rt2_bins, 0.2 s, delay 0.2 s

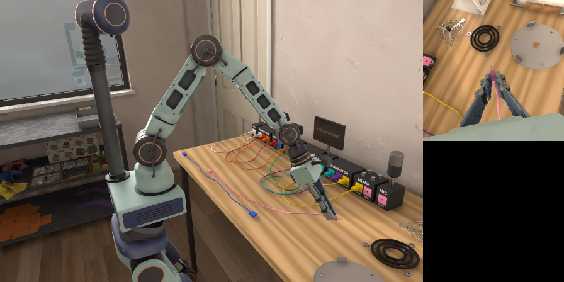R 486 -356 98, 28 -42 -86, -82 -57 0, 12. Base. Camera -168 -969 685, 37 85 -36, 91 -42 -6

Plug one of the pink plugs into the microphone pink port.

0 153 132 129 128 127 158 255 128 128 128
